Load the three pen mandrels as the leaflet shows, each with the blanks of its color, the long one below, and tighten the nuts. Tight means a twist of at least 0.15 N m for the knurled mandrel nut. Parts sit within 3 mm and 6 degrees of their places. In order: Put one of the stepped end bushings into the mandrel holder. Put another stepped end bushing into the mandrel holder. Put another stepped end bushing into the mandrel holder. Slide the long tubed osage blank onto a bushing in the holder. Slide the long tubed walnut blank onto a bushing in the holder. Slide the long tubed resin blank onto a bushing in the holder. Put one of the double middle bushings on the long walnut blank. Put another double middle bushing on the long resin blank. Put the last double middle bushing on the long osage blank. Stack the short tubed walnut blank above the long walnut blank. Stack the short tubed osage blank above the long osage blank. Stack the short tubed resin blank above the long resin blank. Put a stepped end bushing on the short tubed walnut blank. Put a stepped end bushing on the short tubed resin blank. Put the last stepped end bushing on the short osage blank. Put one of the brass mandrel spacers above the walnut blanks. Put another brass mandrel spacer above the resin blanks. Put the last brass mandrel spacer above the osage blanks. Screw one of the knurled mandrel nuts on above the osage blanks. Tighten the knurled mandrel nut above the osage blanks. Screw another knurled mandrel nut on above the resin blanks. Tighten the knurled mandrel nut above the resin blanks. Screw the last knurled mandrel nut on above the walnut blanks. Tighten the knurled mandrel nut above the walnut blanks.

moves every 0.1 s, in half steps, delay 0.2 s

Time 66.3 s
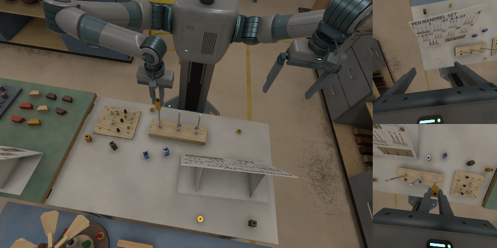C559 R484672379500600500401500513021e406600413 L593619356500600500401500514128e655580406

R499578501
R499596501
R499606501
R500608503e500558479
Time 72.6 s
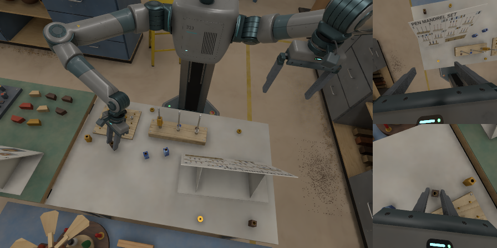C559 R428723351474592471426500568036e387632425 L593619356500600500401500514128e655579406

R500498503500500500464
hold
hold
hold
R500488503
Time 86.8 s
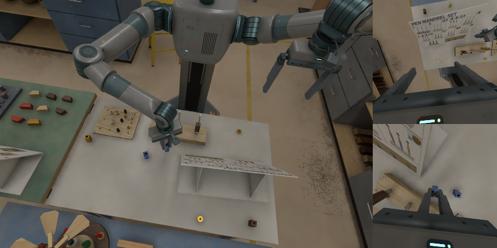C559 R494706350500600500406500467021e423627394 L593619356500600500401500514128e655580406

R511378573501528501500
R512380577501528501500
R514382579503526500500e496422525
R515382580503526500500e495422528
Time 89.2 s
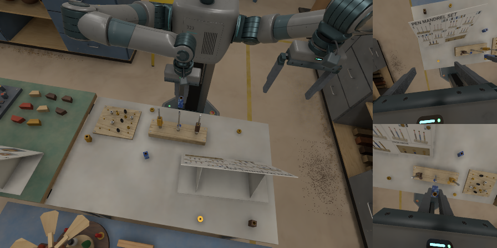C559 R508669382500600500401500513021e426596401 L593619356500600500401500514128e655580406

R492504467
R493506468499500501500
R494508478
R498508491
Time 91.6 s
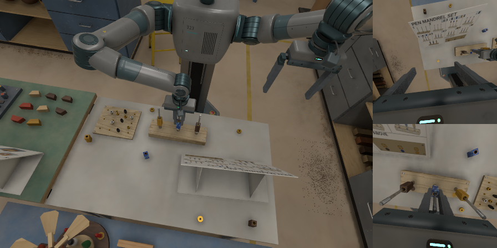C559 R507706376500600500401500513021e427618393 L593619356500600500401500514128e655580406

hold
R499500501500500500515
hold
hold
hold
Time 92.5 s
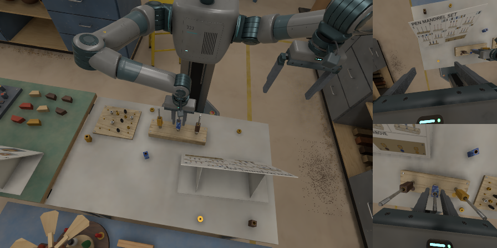C559 R508705377500600500401500513036e427618393 L593619355500600500401500514128e655580406

R457472578493498501500e454470533
R419490559487496501500e420484552
R387508539486494502500e397500567
R368518520483492502500e379516583
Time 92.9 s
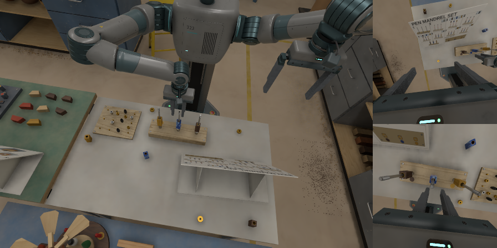C559 R501701389500600495401500512036e421613398 L593619356500600500401500514128e655580406

R363522512481492503500e374526593
R362522502480492502500e379530605
R364522495480492502500e384534613
R363522485480492502500e386536625
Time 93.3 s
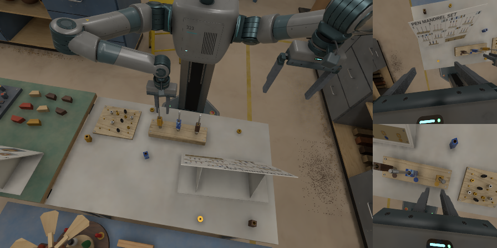C559 R479705390500599485400501508036e401616412 L593619356500600500401500514128e655580406

R366520475481492503500
R366520464481492503500
R368520457481492503500
R370520450480492502500e435538619
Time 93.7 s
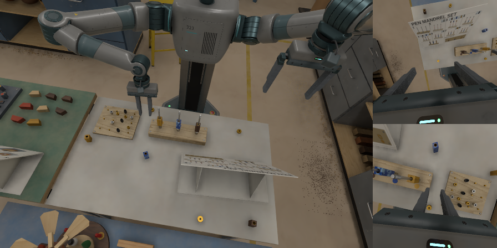C559 R458708386500597475400501503036e384622432 L593619356500600500401500514128e655580406

R374518449480492502500
R381518450480494502500
R398520457483494502500
R424526469487496501500
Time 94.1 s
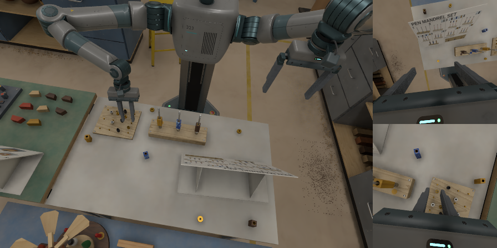C559 R441711378501594466400501499036e374628450 L592619356500600500401500514128e655580406

R453526480
hold
hold
R499500501499500501500
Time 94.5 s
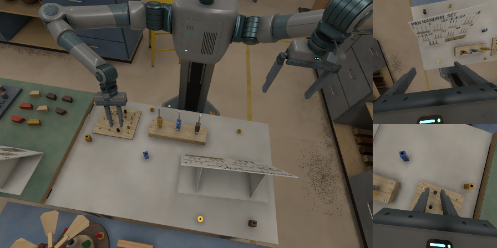C559 R431716374502592462400500497036e371632457 L592619356500600500401500514128e655580406

hold
hold
hold
hold
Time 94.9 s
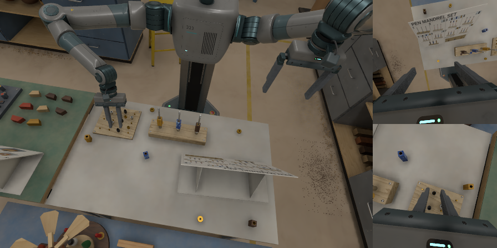C559 R430716374501592461400500497036e371632458 L592619356500600500401500514128e655580406

hold
hold
R504498502
R506498500
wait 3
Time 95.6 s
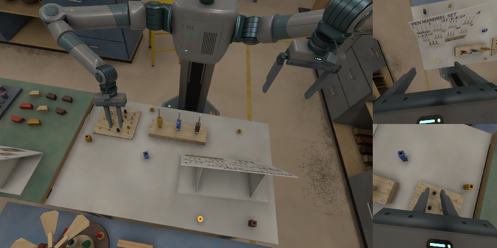C559 R431716373501592461400500497036e371632457 L592619356500600500401500514128e655580406

hold
R500516503500500500490
R500534503e502510490
R500548503e502514487
R500548500e505512482
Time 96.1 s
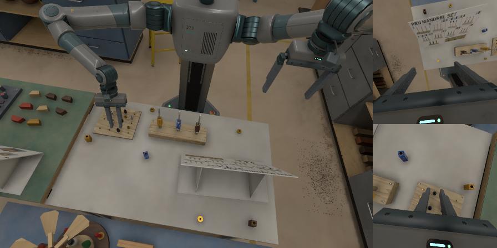C559 R431719374501592461400500497026e371633457 L593619356500600500401500514128e655580406

R501542501
R501532501
hold
hold
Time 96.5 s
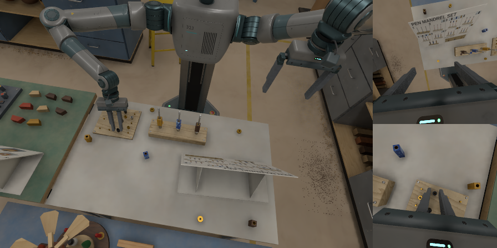C559 R431725373501592461400500497026e372635455 L592619356500600500401500514128e655579406

hold
hold
R501498501500500500474
hold
hold
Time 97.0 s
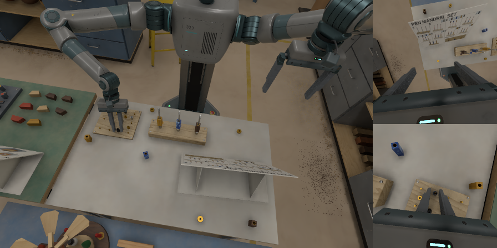C559 R431726373501592461400500497018e372635455 L592619356500600500401500514128e655580406

hold
R501496501
R501480501
R504456502
R516422500
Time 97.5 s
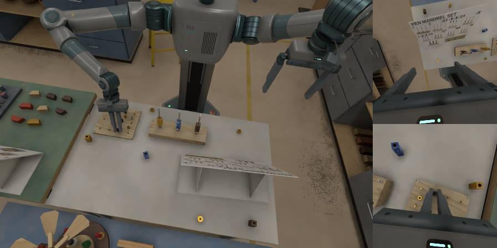C559 R431726373501592461400500497015e372635455 L592619356500600500401500514128e655580406

R533398498
R564394494e517450458
R594404491500500500500e533442425
R617418487
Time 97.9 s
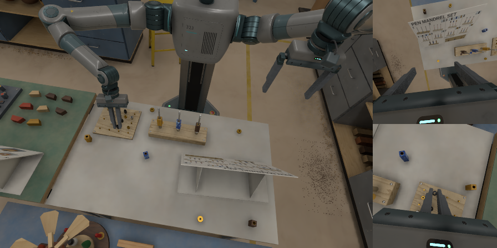C559 R435713373501592461400500497015e372631454 L592619356500600500401500514128e655580406

R631428485
R636434484
R637436486e581442377
R637438486e592438381
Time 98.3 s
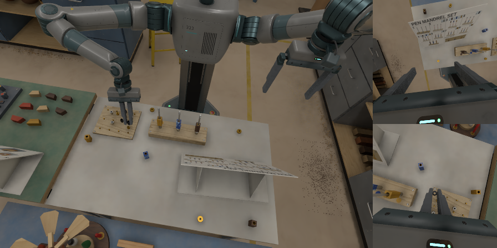C559 R454700370501592461400500497015e380622437 L593619355500600500401500514128e655580406

R637438486e600436387
R637438486e604442394
R637438486e611442402
R637436486e616442411
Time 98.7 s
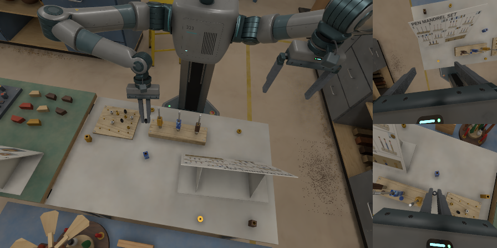C559 R475691368501592461400500497015e396611419 L593619356500600500401500514128e655580406

R637436488e621442419
R638440493e625446427
R639442500e627448435
R638450517e629452444
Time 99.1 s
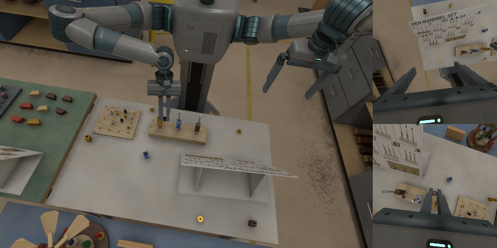C559 R497681366501592461400500497015e415602406 L593619356500600500401500514128e655580406

R635458535e629456453
R625472557e626462461
R612484569e617468469
R586496555
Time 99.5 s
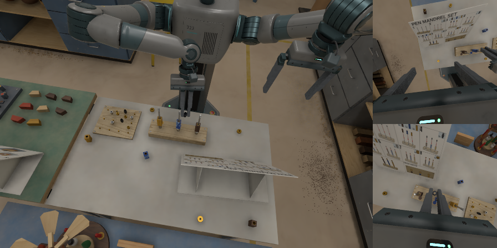C559 R521674371501592461400500497015e436594398 L593619356500600500401500514128e655580406

R558502529
R531504508
hold
hold
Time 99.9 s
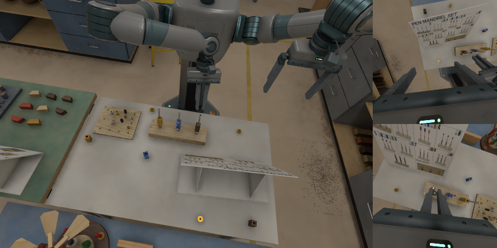C559 R531674376501592461400500497015e448591395 L593619356500600500401500514128e655579406

hold
hold
hold
hold
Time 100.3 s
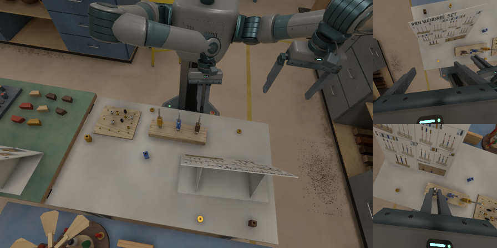C559 R531674376501592461400500497015e449591394 L593619356500600500401500514128e655579406

R497500503
R496500504
hold
R496498504
hold
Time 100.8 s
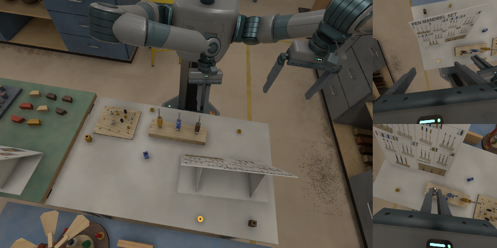C559 R531674376501592461400500497015e448591394 L593619356500600500401500514128e655579406

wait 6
R499498493499500499500
R498500483499500496500
R499502477499500493500
R499506477499500493500
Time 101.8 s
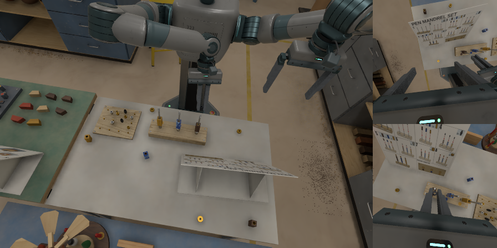C559 R531674375502592461400501497015e448592394 L593619356500600500401500514128e655579406

R500508484
R499508493
R500508500
R500508503
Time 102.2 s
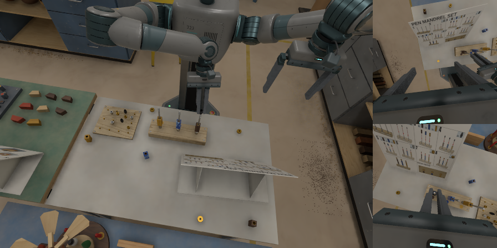C559 R531676371505592461400504497015e446595394 L593619355500600500401500514128e655579406

R498510504
R497516503
R497530503
R497548503
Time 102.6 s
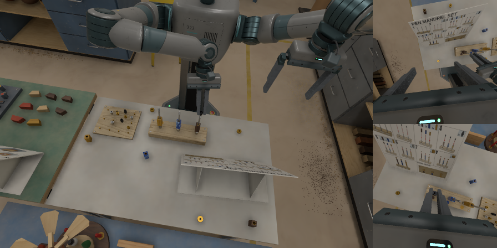C559 R531677371505592461400504497015e446596393 L593619356500600500401500514128e655579406

R499570501e508546479
R500584503e509554476
R498584504e510554478
R498572504
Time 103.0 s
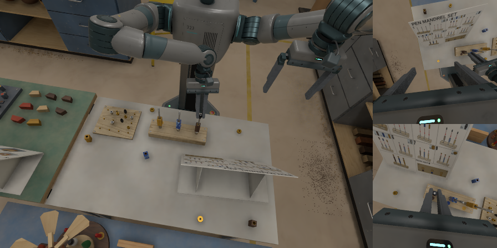C559 R531687371504592461400503497015e447602390 L593619356500600500401500514128e655580406

R500552503
R500534503
R497524503
R497518503
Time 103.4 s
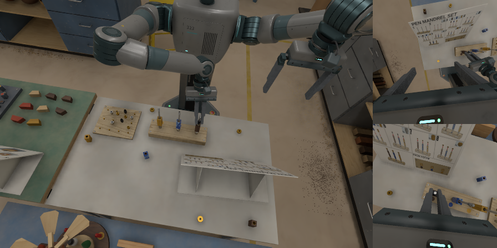C559 R531697371505592461400504497015e448608388 L593619355500600500401500514128e655580406

R497514503
hold
hold
hold
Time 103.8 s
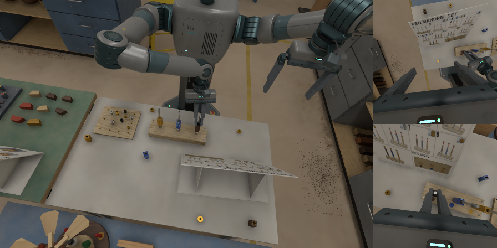C559 R531700371505592460400504497015e448610387 L593619356500600500401500514128e655580406

R500500503500500500514
R500500503500500500512
R499500501
hold
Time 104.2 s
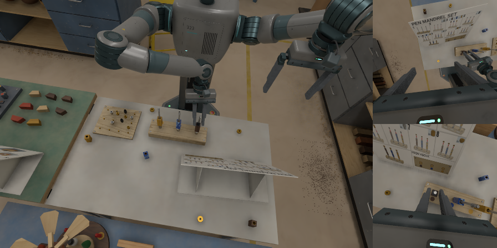C559 R531700371504592461400504497027e449611387 L593619356500600500401500514128e655580406

R498494515
R496484541
R489464563500498500500e495468510
R474440574500496500500e479450521
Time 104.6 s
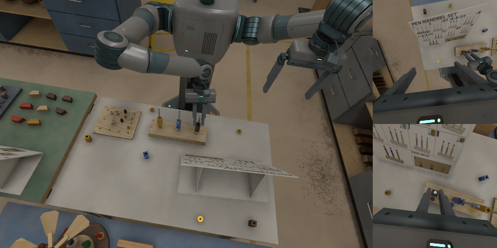C559 R531699373505592461400504497027e449610387 L593619355500600500401500514128e655580406

R457414563500492500500e449430539
R438394542500490500500e416426556
R421386522501486501500e389428571
R407386513501484501500e372440584
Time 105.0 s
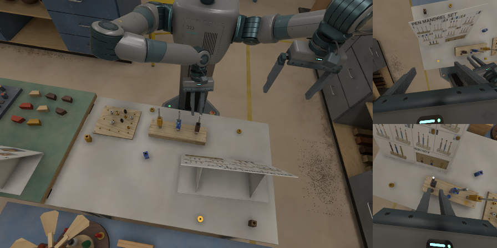C559 R526688383506592460400504493027e443601392 L593619356500600500401500514128e655580406

R395398511501482501500e358460593
R382414511501482501500e349482601
R370436511501484501500e345506608
R360456511500484503500e344528614
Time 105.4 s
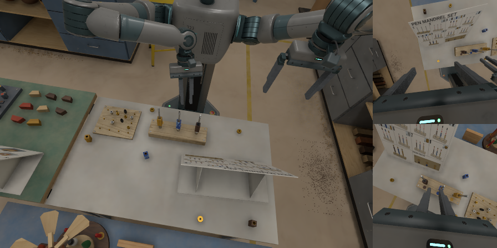C559 R508670384509592462401503483027e421592406 L593619356500600500401500514128e655580406

R355474511500486503500e348546621
R352486511500486503500e356560627
R352496511501486501500e367570634
R352502511500484503500e380576639
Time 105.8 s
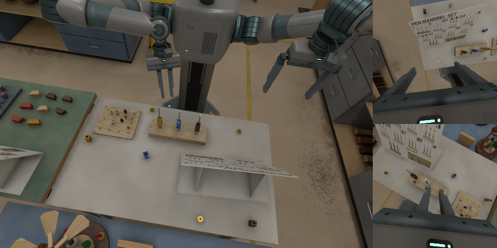C559 R485666385512592462403502475027e397598425 L593619356500600500401500514128e655580406

R356516513500484503500e393584638
R359530513500484503500e410586636
R369554512500484503500e423590630
R379576511500482503500
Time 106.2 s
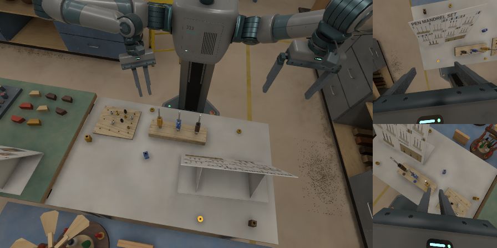C559 R465668387515592463406502467027e378611447 L593619356500600500401500514128e655580406

R396596509500482503500
R413614508500484503500
R427624506499484501500
R437632508499486501500
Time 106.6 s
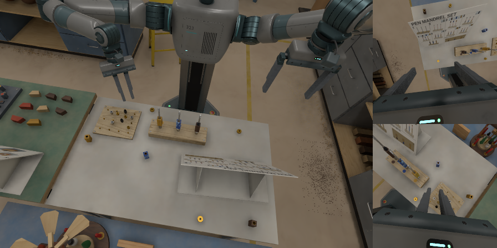C559 R447682388518592465409501458027e370625465 L592619356500600500401500514128e655580406

R443632508499486501500
R447630507499486501500
R457616506499488501500e498528528
R467594505e498522513
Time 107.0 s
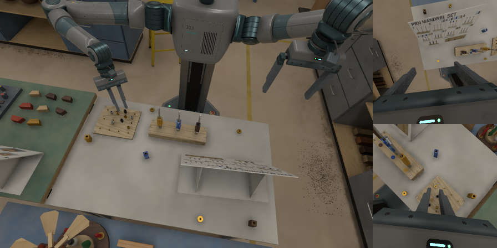C559 R436705388520592467413501450027e367635474 L592619356500600500401500514128e655580406

R481562503499496501500e501512501
R493532504
hold
R500502503
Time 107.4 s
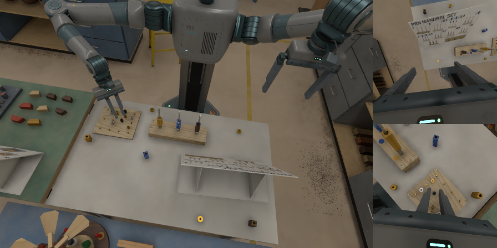C559 R433716388521592467415500448027e367638476 L592619356500600500401500514128e655580406

hold
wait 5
R506498500
hold
hold
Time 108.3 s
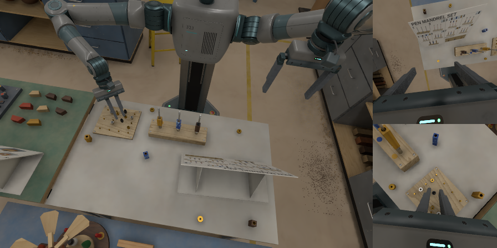C559 R433716389521592467415500448027e367638477 L592619356500600500401500514128e655580406

hold
hold
R501514501500500500497
R501532501
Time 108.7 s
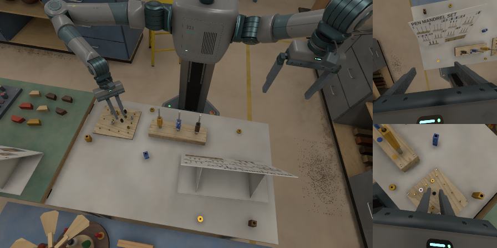C559 R433716388521592467415500448027e367638476 L592619356500600500401500514128e655580406

R501546501
R501550501
R503542503
R501530501
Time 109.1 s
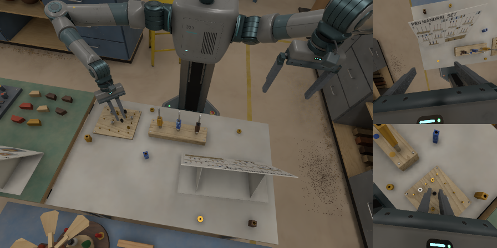C559 R433723388521592467415501448024e367639475 L592619356500600500401500514128e655580406

R501516501
hold
R501502501
hold
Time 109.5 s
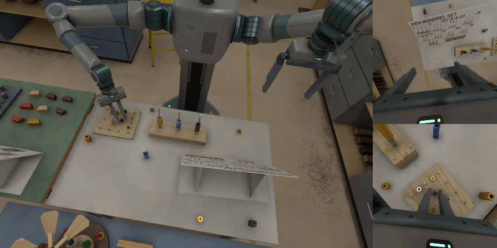C559 R433726388521592467415500448024e367640474 L592619356500600500401500514128e655580406

hold
hold
R501498501500500500477
hold
hold
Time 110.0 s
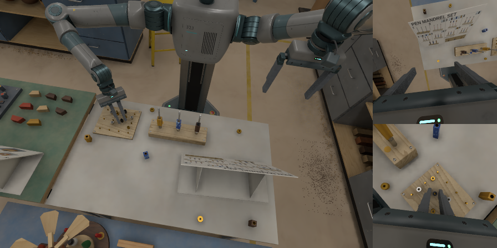C559 R433726388521592467415500448024e367640474 L592619356500600500401500514128e655580406

hold
R501488501
R501470501
R506442500499502501500
R511412498500506500500
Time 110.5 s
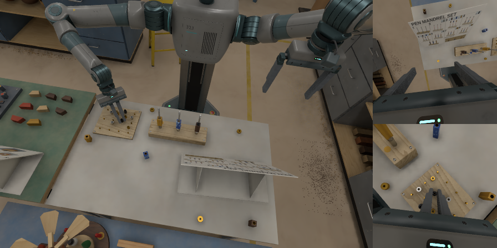C559 R433726388521592467415500448015e367640474 L592619356500600500401500514128e655580406

R526392490500510500500e503466479 Le497502497
R544384477501512501500
R563386468501512501500
R577392461501512501500
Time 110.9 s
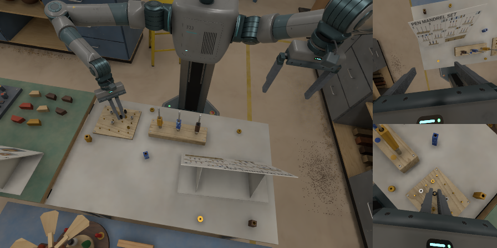C559 R435713387520592466413500451015e367636473 L592619356500600500401500514128e655580406

R585396457500514500500
R589400456500514500500
R593402457500514500500e547428384
R599406461500512500500
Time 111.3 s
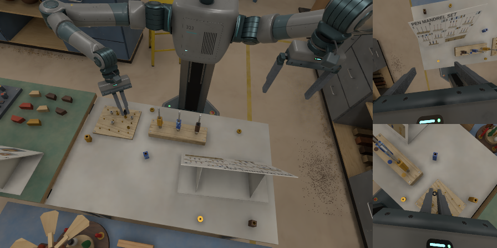C559 R449694380516592465409500458015e371628457 L592619355500600500401500514128e655580406

R608412468500512500500
R616422480499514499500
R624436492499514499500
R631452506499514499500e593430388
